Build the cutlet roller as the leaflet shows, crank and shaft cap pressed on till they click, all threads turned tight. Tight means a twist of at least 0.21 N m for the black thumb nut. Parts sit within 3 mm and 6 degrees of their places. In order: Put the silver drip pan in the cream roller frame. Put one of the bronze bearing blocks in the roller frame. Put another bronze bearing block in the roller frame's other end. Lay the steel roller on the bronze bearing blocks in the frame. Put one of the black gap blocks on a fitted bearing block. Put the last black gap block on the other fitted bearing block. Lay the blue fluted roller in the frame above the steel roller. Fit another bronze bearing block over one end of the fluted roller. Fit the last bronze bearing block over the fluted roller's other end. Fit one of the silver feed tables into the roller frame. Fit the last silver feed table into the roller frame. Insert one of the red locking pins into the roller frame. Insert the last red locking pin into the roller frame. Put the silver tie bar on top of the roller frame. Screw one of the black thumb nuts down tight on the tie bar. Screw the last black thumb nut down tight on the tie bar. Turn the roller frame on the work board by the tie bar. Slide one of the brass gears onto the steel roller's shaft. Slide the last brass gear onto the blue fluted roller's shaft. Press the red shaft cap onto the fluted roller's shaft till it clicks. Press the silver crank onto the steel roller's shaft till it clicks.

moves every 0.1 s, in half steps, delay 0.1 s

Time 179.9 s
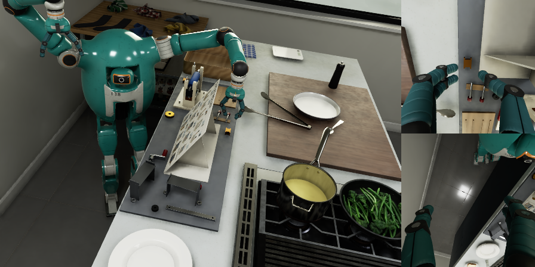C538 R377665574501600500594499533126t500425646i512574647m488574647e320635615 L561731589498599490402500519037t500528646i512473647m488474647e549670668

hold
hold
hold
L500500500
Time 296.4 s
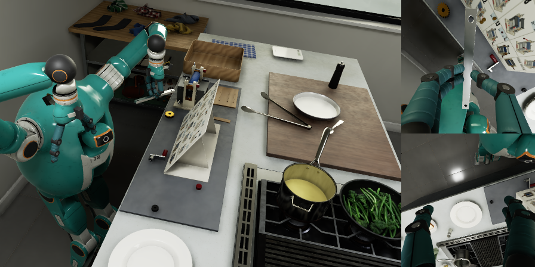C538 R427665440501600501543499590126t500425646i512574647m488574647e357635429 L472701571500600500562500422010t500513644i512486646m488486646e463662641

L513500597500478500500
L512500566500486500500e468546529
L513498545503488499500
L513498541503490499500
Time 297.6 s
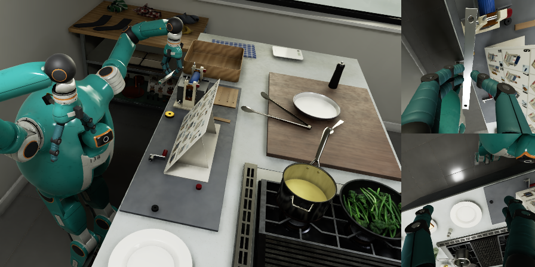C538 R427665440501600501543499590126t500425646i512574647m488574647e357635428 L487701622499600499588500453010t500513644i512486646m488486646e432676657

L573504614503474499500e500450483
L575510609503476499500e525464484
L571514597503480499500
L562522580501484498500
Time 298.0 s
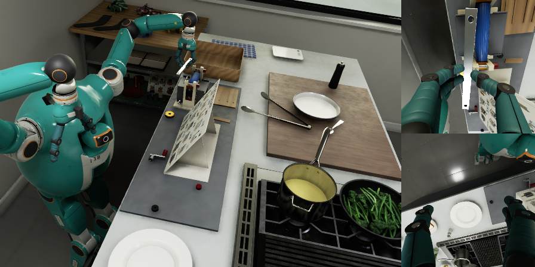C538 R427665440501600501543499590126t500425646i512574647m488574647e357635429 L503702647499600499596501471010t500513644i512486646m488486646e432667654

L547526558501488498500
L529524536
L517516517503498499500
L509508505
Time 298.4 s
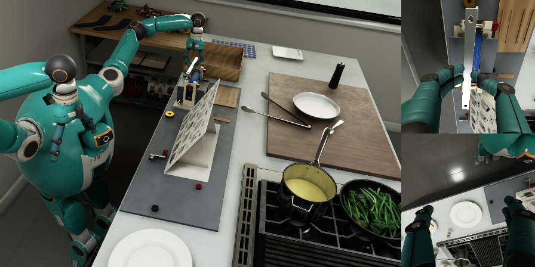C538 R427665440501600501543499590126t500425646i512574647m488574647e358635429 L511706658499600499597501477010t500513644i512486646m488486646e440667653

L504504501
L502502501501500498500
hold
hold
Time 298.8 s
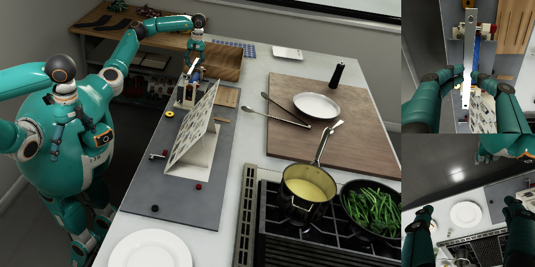C538 R427665440501600501543499590126t500425646i512574647m488574647e357635429 L512707659500600500597500478010t500513644i512486646m488486646e441668653

Lt500479489i500521490
hold
hold
L497500501499498502500
L494504500499498504500
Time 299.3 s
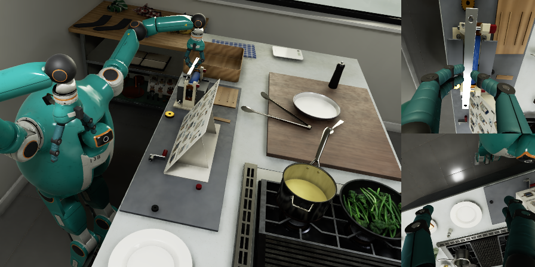C538 R427665440501600501543499590126t500425646i512574647m488574647e358635429 L512707659500600500597500478010t500513644i512486646m488486646e441668653

L492506499500498506500
L490508498502498507500
L492506499500498504500
L494504500500498504500
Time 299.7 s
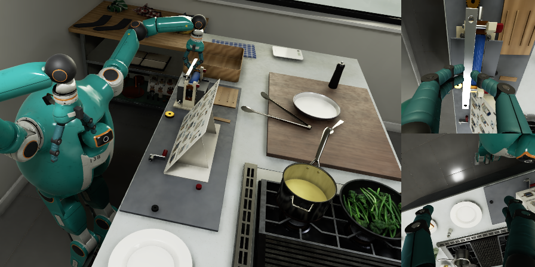C538 R427665440501600501543499590126t500425646i512574647m488574647e358635429 L510709658496600500598504479010t500513644i512486646m488486646e441667653

hold
hold
L498500499
hold
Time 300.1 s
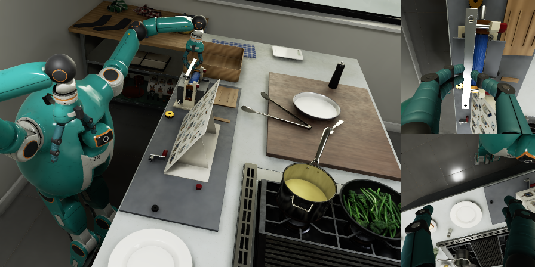C538 R427665440501600501543499590126t500425646i512574647m488574647e358635429 L510709658494600500598506480010t500513644i512486646m488486646e441667653

L500500500
hold
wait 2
L500502500
hold
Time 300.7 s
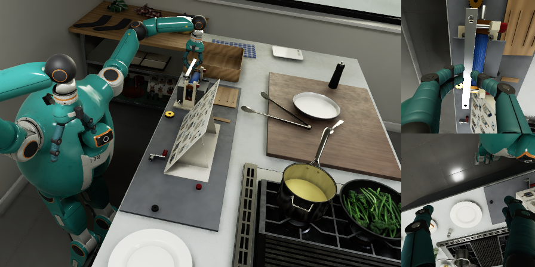C538 R427665440501600501543499590126t500425646i512574647m488574647e358635429 L509709658494600500598506480010t500513644i512486646m488486646e441667653

L500504500499500502500
L501508498
L501508498
L500506500
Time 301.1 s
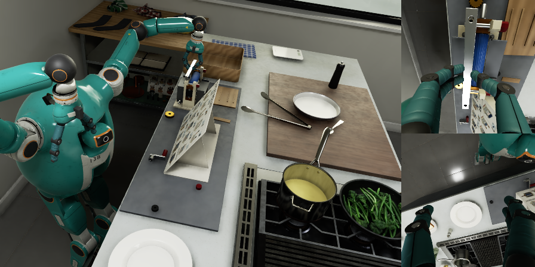C538 R427665440501600501543499590126t500425646i512574647m488574647e358635429 L510711658493600500598507480010t500513644i512486646m488486646e441667653

L500504500
L500504500
hold
hold
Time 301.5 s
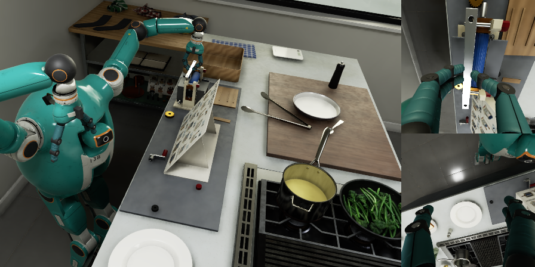C538 R427665440501600501543499590126t500425646i512574647m488574647e358635429 L510712658493600500598507480010t500513644i512486646m488486646e441667653

hold
L498500499
L498504499
L500508500
L499510502
L500510500
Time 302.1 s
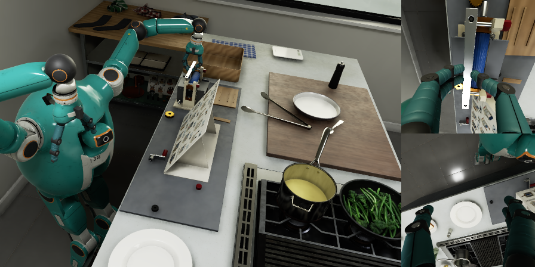C538 R427665440501600501543499590126t500425646i512574647m488574647e358635429 L509713658493600500598507480010t500513644i512486646m488486646e441667653

L500510500
L500508500
L500504500
L500502500
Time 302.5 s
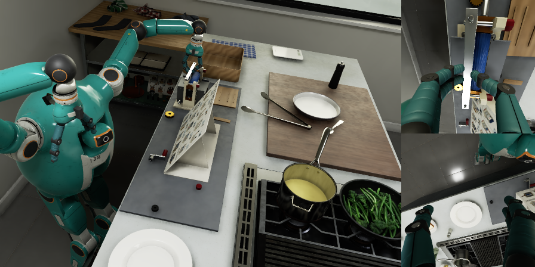C538 R427665440501600501543499590126t500425646i512574647m488574647e358635429 L509715658493600500598507480010t500513644i512486646m488486646e440667653

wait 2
Lt500484493i500517493m500514495
Lt500494498i500506498m500505499
Lt500501500i500499500m500499500
Lt500502500i500498500m500498500
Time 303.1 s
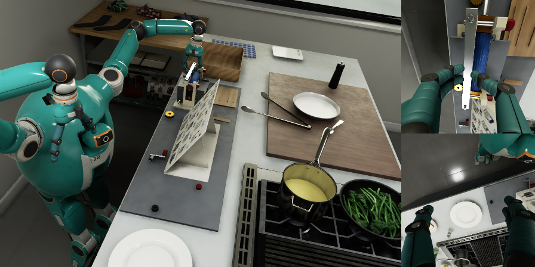C538 R427665440501600501543499590126t500425646i512574647m488574647e358635429 L509715658493600500598507480011t500513645i512486646m488485646e440667653

Lt500503500i500497500m500497500
Lt500504500i500496500m500496500
hold
Lt500503500
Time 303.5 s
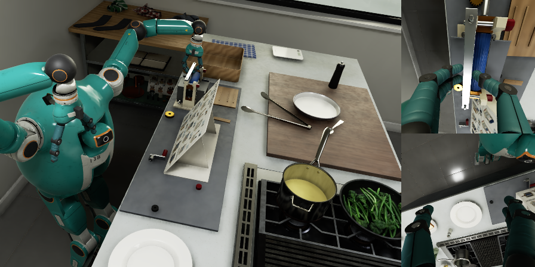C538 R427665440501600501543499590126t500425646i512574647m488574647e358635429 L509715658493600500598507480018t500517645i512482647m488482647e440667653

Lt500503500
hold
hold
L500496500
L500490500
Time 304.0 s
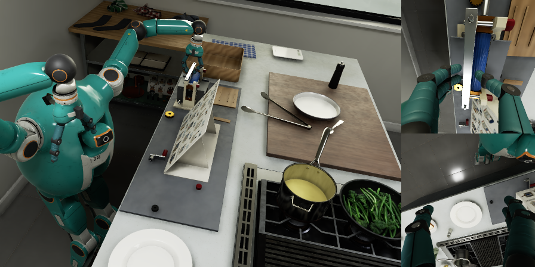C538 R427665440501600501543499590126t500425646i512574647m488574647e358635429 L509715658493600500598507480024t500521645i512480647m488480647e440667653

L500478500
L500470500
L500470500
L500478500
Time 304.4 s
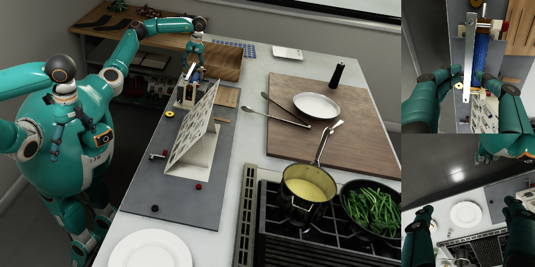C538 R427665440501600501543499590126t500425646i512574647m488574647e358635429 L509710658493600500598506480024t500521645i512480647m488480647e441667653

L500488500
L500496500
hold
hold
L499492487t500506501i500494500m500494500
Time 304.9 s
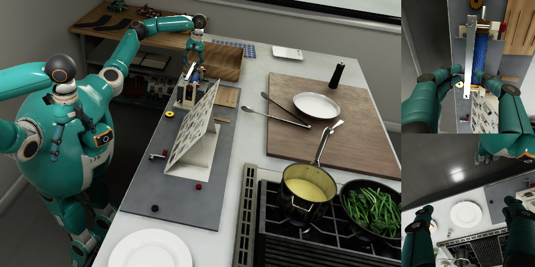C538 R427665440501600501543499590126t500425646i512574647m488574647e358635429 L509708658493600500598506480024t500521645i512480647m488480647e441667653

L496484471501498498500
L492480446501494498500t500505500
L490478424500490500500e497504501
L487482402500486500500e504506501
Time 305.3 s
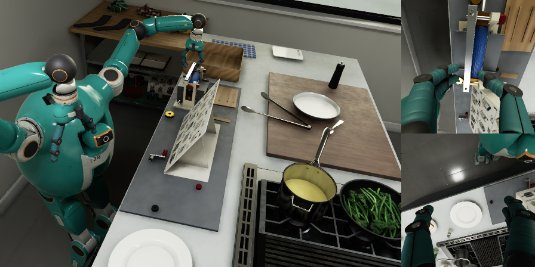C538 R427665440501600501543499590126t500425646i512574647m488574647e358635429 L508705652494600500598506482035t500526646i512475647m488475647e441667653

L486488382501482498500e509504499
L482498374501480498500
L481508372500480500500
L482516374498480499500
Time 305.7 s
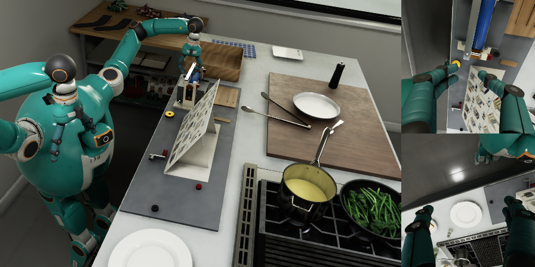C538 R427665440501600501543499590126t500425646i512574647m488574647e358635429 L505702628495600501600505494036t500527645i512474647m488474647e442667652

L482522374498480499500
L483522372498480499500
L483522372498482499500
L483524372498482499500
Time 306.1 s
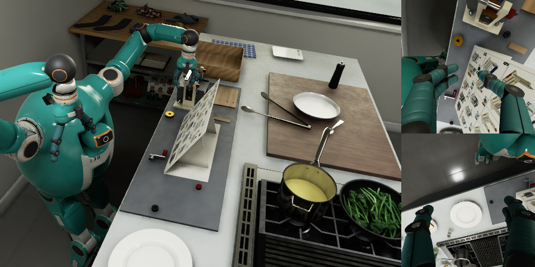C538 R427665440501600501543499590126t500425646i512574647m488574647e358635429 L501706601496600501600504509036t500527645i512474647m488474647e452669649

L483524372498480499500
L483522372500480500500e597516440
L483522372500480500500e597514423
L482522374498480499500
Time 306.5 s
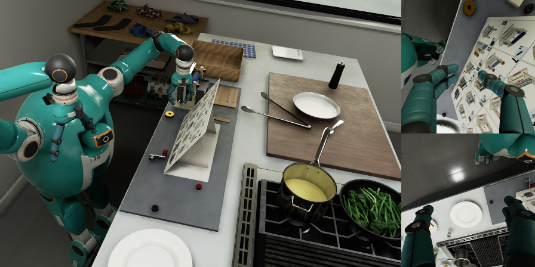C538 R427665440501600500543499590126t500425646i512574647m488574647e358635429 L498711573497600501597503523036t500527645i512474647m488474647e472673639

L482524374498480499500
L482520374498480499500
L482522374498480499500
L481522373499480497500
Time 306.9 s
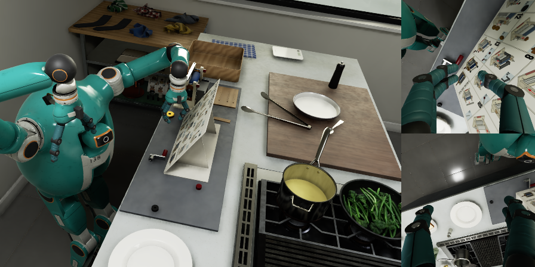C538 R427665440501600500543499590126t500425646i512574647m488574647e358635428 L494716546497600500593502537036t500527645i512474647m488474647e491676617

L482522374501482498500
L482522374500482500500
L482522376498480499500
L482522376499480497500
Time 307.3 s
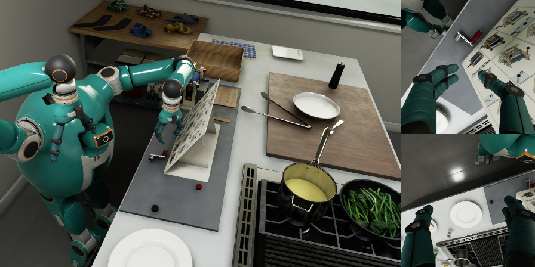C538 R427665440501600500543499590126t500425646i512574647m488574647e358635428 L490720518498600501587501550036t500527645i512474647m488474647e500678590

L482526376499482497500
L482534380499482497500
L485544386498482499500
L487558395498484499500
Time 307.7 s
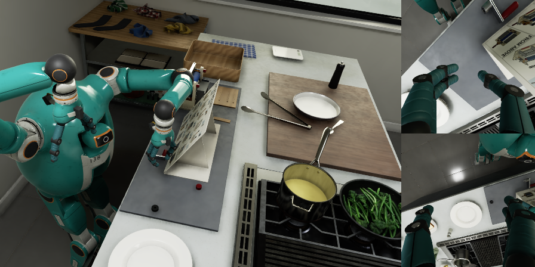C538 R427665440501600500543499590126t500425646i512574647m488574647e358635428 L486726491499600501579500562036t500527645i512474647m488474647e500679563

L488570404497486497500
L490572417497488497500
L491568433498492499500
L495550456498494499500
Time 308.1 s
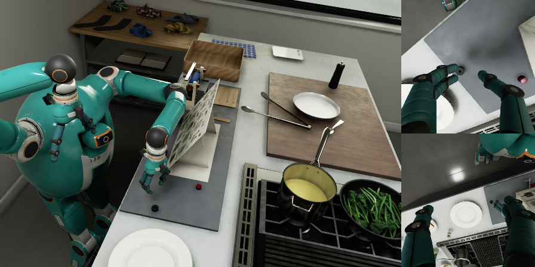C538 R427665440501600501543499590126t500425646i512574647m488574647e358635428 L483740470500600501571499570036t500527645i512474647m488474647e494686543

L497532473
L499514487
L500506496
hold
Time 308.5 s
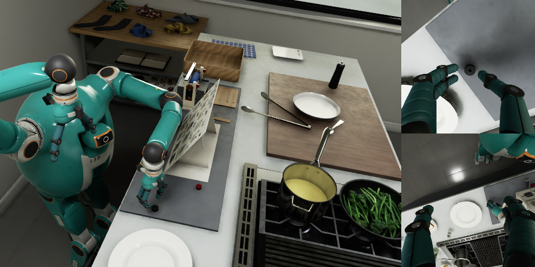C538 R427665440501600501543499590126t500425646i512574647m488574647e358635428 L482748463500600500570500572036t500527645i512474647m488474647e491690537

hold
hold
L504504500499498502500
L507508498499496502500
L511516498500494500500
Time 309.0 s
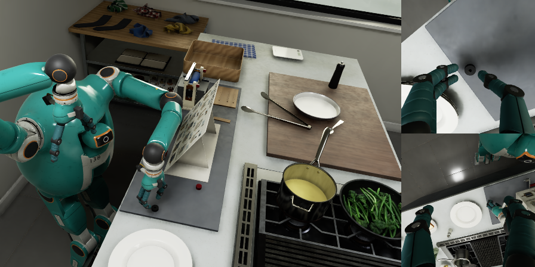C538 R427665440501600501543499590126t500425646i512574647m488574647e358635428 L483748463500600500569500572036t500527645i512474647m488474647e491691537

L513522499500492500500
L511524498500492500500
L507524498
L502524501
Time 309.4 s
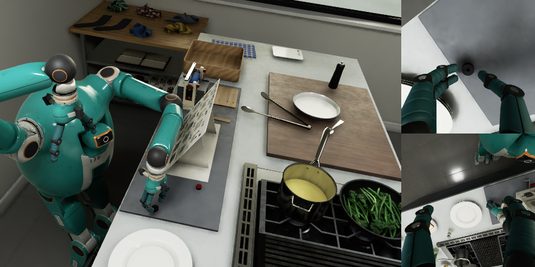C538 R427665440501600501543499590126t500425646i512574647m488574647e358635428 L485752463500600500565500576036t500527645i512474647m488474647e491693537

L500524500
L500518500
L500510500
L500504500
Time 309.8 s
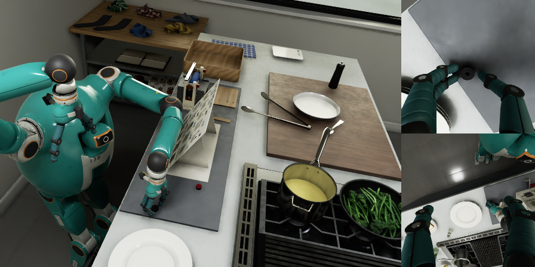C538 R427665440501600501543499590126t500425646i512574647m488574647e358635428 L486757463500600500565500576036t500527645i512474647m488474647e491695537

hold
hold
Lt500492500i500505500m500509500
Lt500490500m500510500
Lt500495500i500505500m500506500
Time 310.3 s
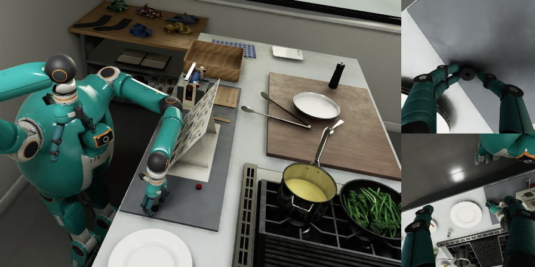C538 R427665440501600501543499590126t500425646i512574647m488574647e358635428 L485757462500600499565501576031t500523645i512476647m488476647e491696537

Lt500496500i500505500m500506499
Li500505500m500505500
Lt500499500i500501500m500502500
Lt500489496i500508497m500508497
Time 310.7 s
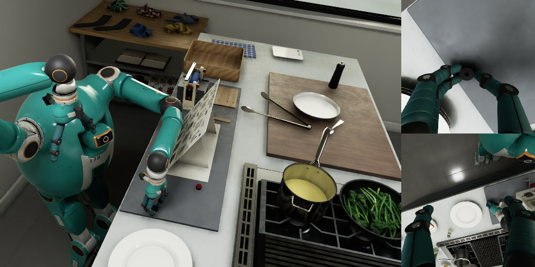C538 R427665440501600501543499590126t500425646i512574647m488574647e358635428 L486757462500600499565501576021t500519646i512480647m488481647e491696537

Lt500480491i500515494m500515494
L502500501t500478489i500517493m500517493
L500492500t500479491i500517494
L506478500498498499500t500481491
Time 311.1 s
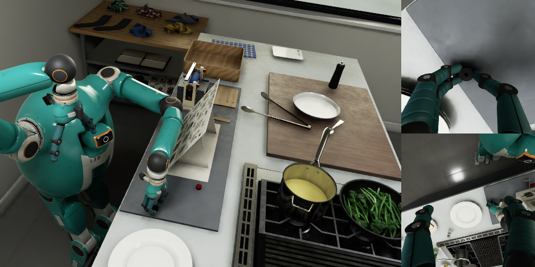C538 R427665440501600501543499590126t500425646i512574647m488574647e358635428 L486757463500600500565500576017t500516644i512481646m488483646e491696537

L517464500496496499500m500516494
L533450502493494495500t500482492
L554438503488490491500
L574428508483486489500
